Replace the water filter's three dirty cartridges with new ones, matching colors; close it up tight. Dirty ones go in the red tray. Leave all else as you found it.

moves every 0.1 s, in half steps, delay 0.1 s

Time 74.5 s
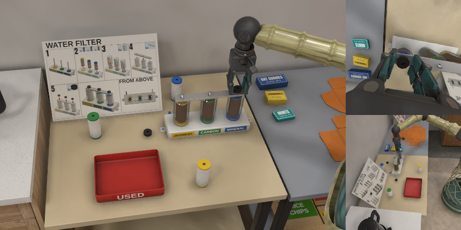C544 R562737534500600500400500505040e670689482

R499502498500598500500
R499502498500598500500
R499502498502600499500
R499500498502596499500
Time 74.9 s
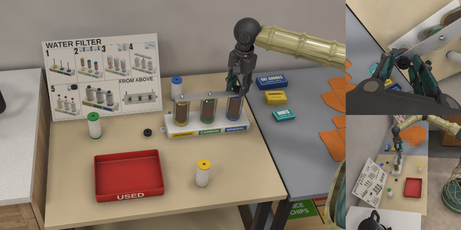C544 R562738534500600500438500579040e670689482

R499500498500586500500
R499500498500566500500
R499500498500532500500
R499500498500508500500
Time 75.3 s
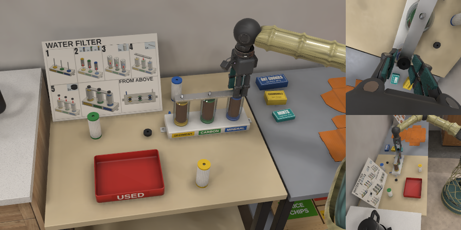C544 R562739534500600500481500598040e670689482

hold
R499498498500500500494
hold
hold
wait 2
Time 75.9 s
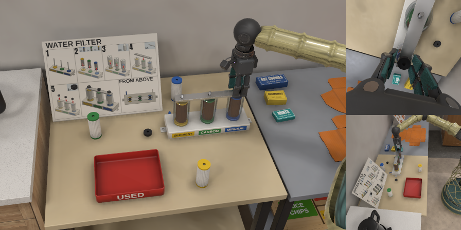C544 R562739534500600500482500598040e670689482

hold
hold
hold
R491498493
R471498484
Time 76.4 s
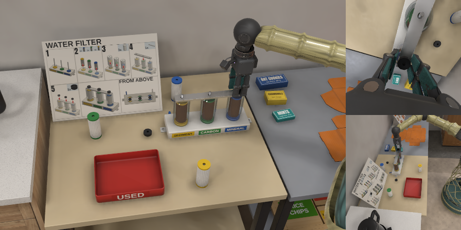C544 R562739534500600500482500598034e670689482

R464498487
R473498498
R496496511
R522496510
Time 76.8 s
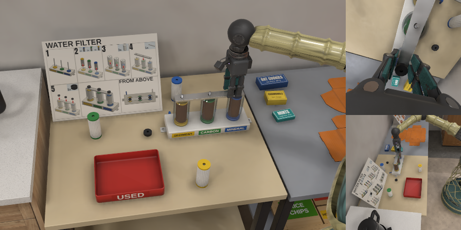C544 R557739534500600500482500598034e666685484

R541496510
R554498514
R547500508
R527504491
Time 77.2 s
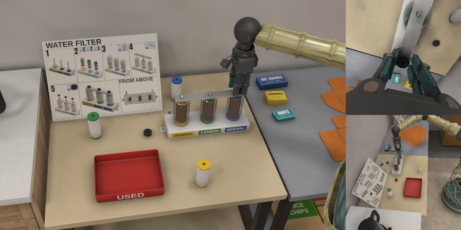C544 R564738536500600500482500598034e672689481

R498502481
R469496478
R451496477
R441494475
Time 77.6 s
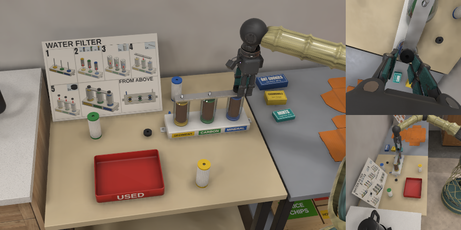C544 R566739535499600500482500598035e673690481

R449494483
R464492498
R491494508
R522498510
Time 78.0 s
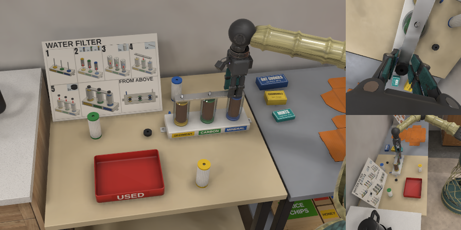C544 R557738534500600500482500598034e665684484

R544500512
R555502516
R549506512
R534510498
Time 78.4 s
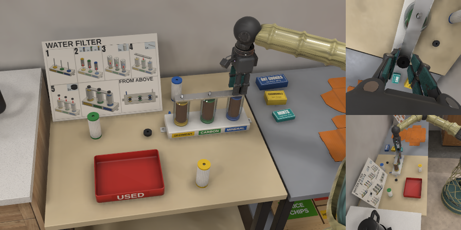C544 R563737535500600500482500598034e671688482

R508510488
R474502481
R451498477
R440496476
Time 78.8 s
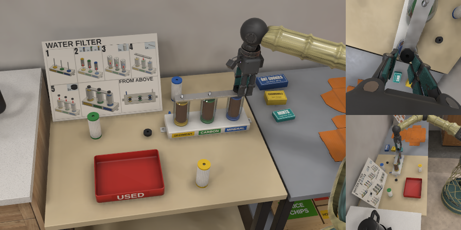C544 R565739535499600500482500598035e671688482

R444494481
R462492497
R491492508
R522496510
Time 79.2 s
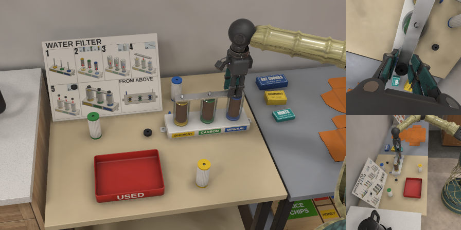C544 R557738534500600500482500598034e665683484

R544498512
R555502516
R550508511
R534512498
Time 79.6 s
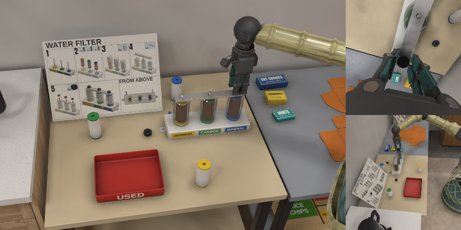C544 R563737535500600501482500598034e671688482

R508510488
R475504482
R461498480
R470496480
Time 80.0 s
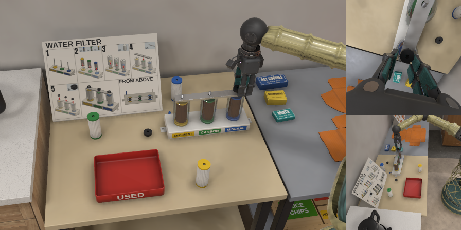C544 R566739535499600500482500598035e673690481

hold
hold
hold
hold
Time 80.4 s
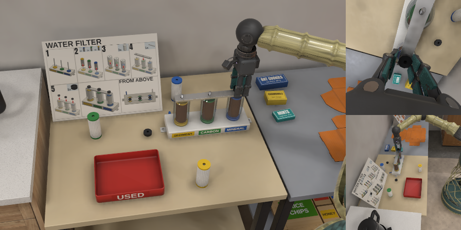C544 R563739534500600500482500598035e670687482

R473494483
R455494482e480498509
R460494493
R478494505500498500500
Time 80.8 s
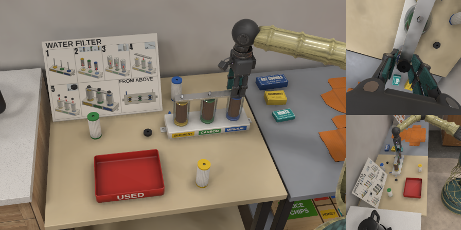C544 R559739534500600500482500598035e667685483

R505494507
R526498504
R527500502
R520504502
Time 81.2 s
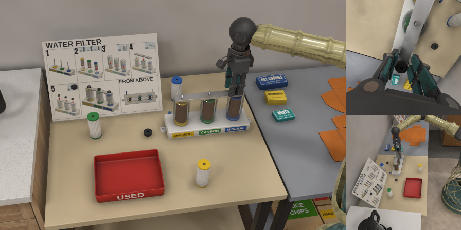C544 R559738534500600500481500598034e667686483

R516504502
R513504501498500501482
hold
hold
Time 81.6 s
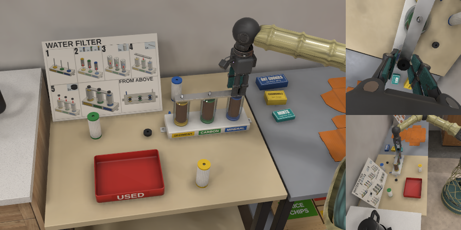C544 R561737534500600501481499598032e670688482

hold
R505504496499494498500
R505504496499462498500
R505504496497432499500
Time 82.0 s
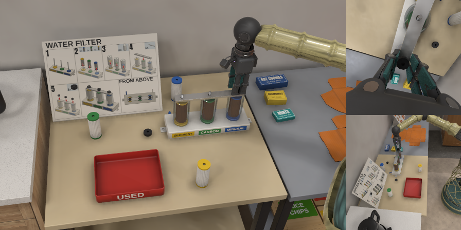C544 R561737535499600501479499598028e671689482

R503500497499434498500
R503496497499454498500
R504496498499476498500
hold
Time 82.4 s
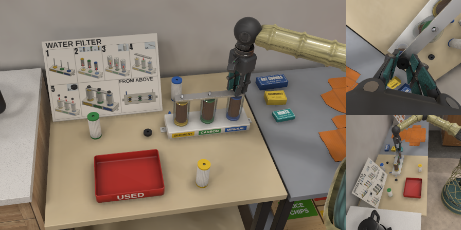C544 R561737534499600500438499579028e671689482

hold
R501496497499484498500
R498496496499468498500
R498496496499464498500
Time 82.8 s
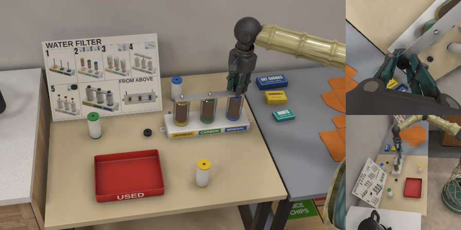C544 R561737534499600500434499575028e671689482

R498496496499462498500
R498496496501462497500
R500496496501462497500
R500496496499462498500
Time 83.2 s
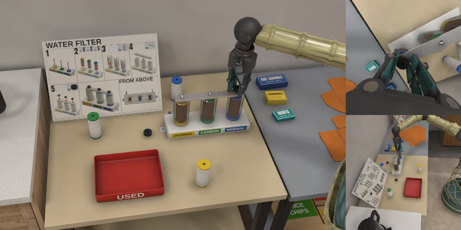C544 R561737534499600500414499551028e671688482

R498496496499462498500
R498496496499462498500
R498496496499462498500
R498494496499464498500
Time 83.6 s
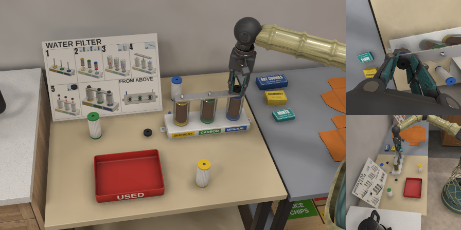C544 R562737534499600500404499527028e670688482

R498494496500464500500
R498494496500462500500
R498494496500462500500
R498494494500462500500
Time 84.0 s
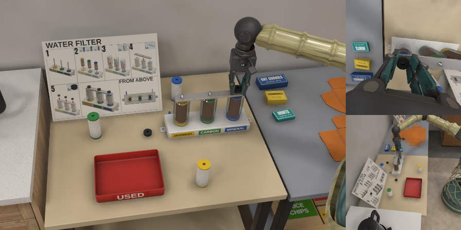C544 R562737534499600500400499499028e670688482

R498494494502464499500
R498494494500464500500
R498494494500462500500
R498494494502462499500
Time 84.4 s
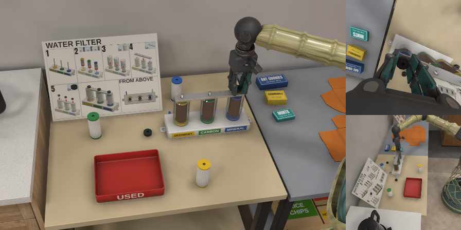C544 R562737534499600499405499467028e670688482

R498494494500464500500
R498494494500464500500
R498494494502466499500
R498494494500478500500
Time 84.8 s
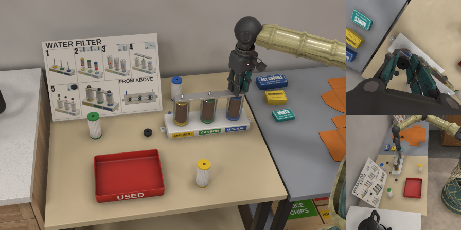C544 R562737534500600499416499445028e670688482

hold
hold
R497500497500500500511
R497504499502508499500
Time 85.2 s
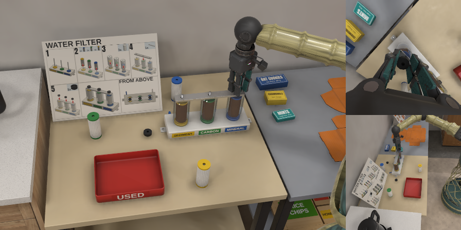C544 R562737534500600499422499437029e670688482

R498506501502544499500
R498506501500580500500e506516499
R501504502500596500500
R503504503500600500500
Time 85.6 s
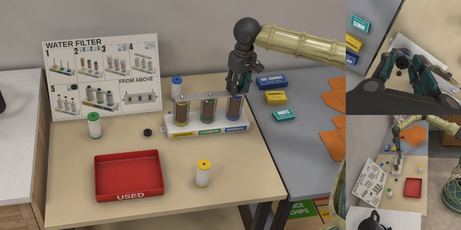C544 R561738534500600500404500473039e670688482

R504502505500600500500
R506506504498600501500
R506506504498600501500
R503504503500600500500
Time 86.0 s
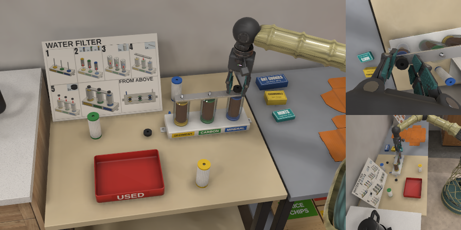C544 R561738534500600500408500539039e670689482

R499498498502600499500
R496496495502598499500
R495496493500598500500
R495496493500600500500
